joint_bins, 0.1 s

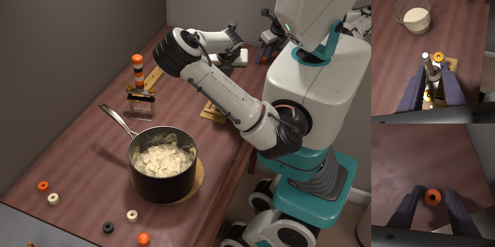R joints 119 106 -123 131 -112 80 50, 347 -454 17, 28 -11 -95, -37 -93 0, 48. L joints 130 16 -111 123 -87 38 49, 361 -96 156, 27 -49 -83, -88 -48 0, 28. Torso joints 326. Base. Camera -90 881 941, 38 -61 -69, -85 -53 0

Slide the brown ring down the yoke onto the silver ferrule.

128 128 128 128 128 128 128 16 128 128 128 128 128 128 128 80 128 128 128 128
